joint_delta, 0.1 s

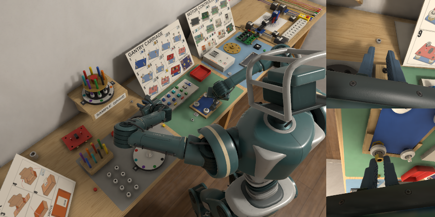R joints 96 14 -114 107 -114 86 132, 453 -72 904, 41 -29 -86, 57 82 0, 13. L joints 88 56 -122 112 5 -70 -67, 556 324 914, 84 31 -44, 34 -94 -1, 23. Torso joints 401. Base. Camera -279 531 1946, 58 -23 -78, -37 -93 0

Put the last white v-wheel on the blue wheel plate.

R497499498498496498501487
